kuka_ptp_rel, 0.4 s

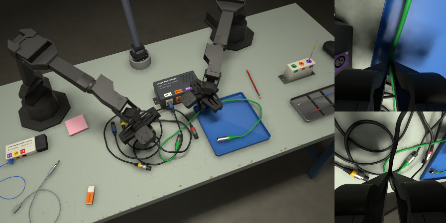R joints 36 21 91 9 45 27, 464 -142 85, 24 32 -91, -11 95 30, 5. L joints 45 34 78 9 66 -41, 398 96 28, -7 -12 -99, 99 13 -9, 4. Camera 974 -283 943, -56 22 -80, 45 89 -6

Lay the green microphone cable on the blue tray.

R: GRIP(0.0)
L: PTP_REL {A1 0.00, A2 0.05, A3 0.01, A4 0.05, A5 0.43, A6 -0.35}
L: GRIP(0.0)
